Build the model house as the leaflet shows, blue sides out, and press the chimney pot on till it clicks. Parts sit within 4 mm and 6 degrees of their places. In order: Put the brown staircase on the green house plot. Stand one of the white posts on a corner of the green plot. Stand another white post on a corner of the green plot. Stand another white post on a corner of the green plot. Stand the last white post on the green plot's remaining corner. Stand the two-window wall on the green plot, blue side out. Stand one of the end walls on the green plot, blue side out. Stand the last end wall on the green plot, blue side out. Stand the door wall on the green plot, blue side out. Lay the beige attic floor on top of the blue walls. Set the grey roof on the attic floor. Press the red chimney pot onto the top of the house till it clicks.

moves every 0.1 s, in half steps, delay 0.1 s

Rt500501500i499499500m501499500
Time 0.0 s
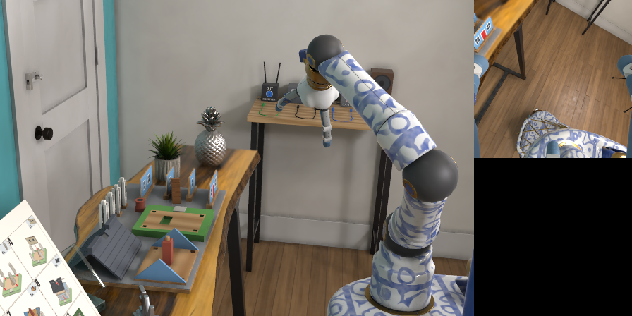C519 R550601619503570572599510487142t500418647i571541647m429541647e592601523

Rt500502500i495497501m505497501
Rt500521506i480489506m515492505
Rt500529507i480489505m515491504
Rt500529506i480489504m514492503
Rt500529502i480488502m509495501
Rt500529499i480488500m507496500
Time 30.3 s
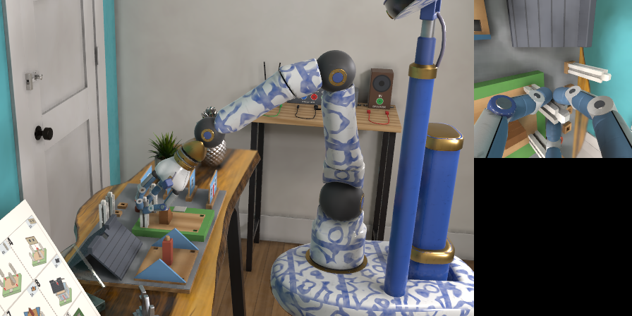C519 R449664619437578497436451559021t500490647i508504647m469519644e560576620

hold
hold
R500486496m499500501
R498470495
R487450501
R469434514501502498500
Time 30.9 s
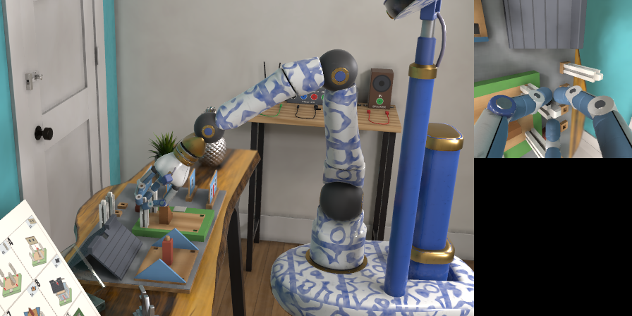C519 R449659618437578497436451559023t500490647i508505647m466520647e561575621

R443448527501504498500
R421474534499504497500e428524430
R410508539499504497500
R412532540498504499500
R444552528498504499500
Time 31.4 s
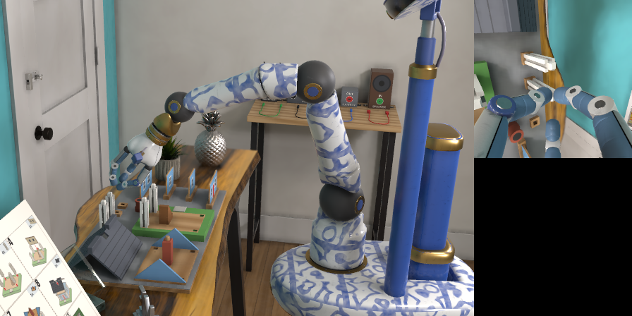C519 R430652626439579499437453561023t500490647i508505647m466520647e547580610

R478566513
R498556506
R503534508
R503518508
hold
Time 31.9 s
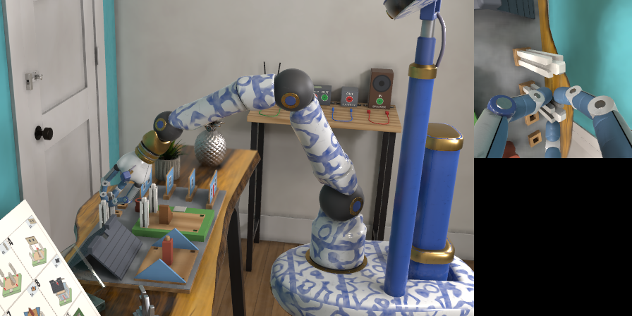C519 R425665630439579499437453562023t500490647i508505647m466520647e535585610

hold
Rm505497500
Rm503498501
Rm507496499
Rm507496498
Rm507496498
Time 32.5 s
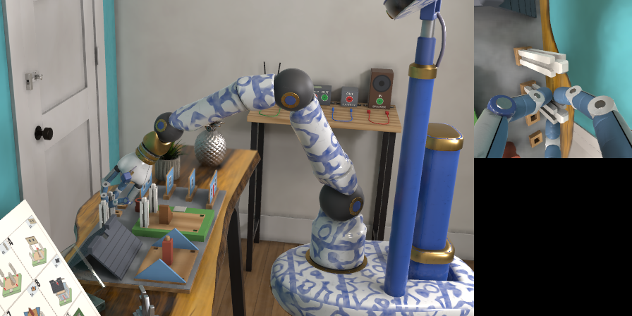C519 R425665630439579499437453562020t500490647i508505647m470517647e535585610

Rm507496498
Rm507496498
Rm507496498
Rm507496497
Rt500500499i499501499
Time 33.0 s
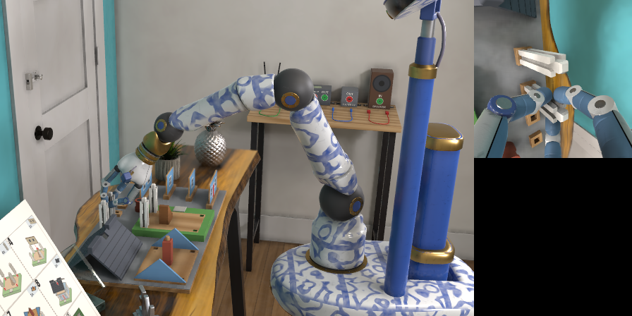C519 R425665630439579499437453562015t500490647i509504647m478513645e535585610

Ri499502499m506497497
Rt500501498i498503499
R500498500t500502498i498504499m506497498
R500486500t500503499i497504500
R500470500
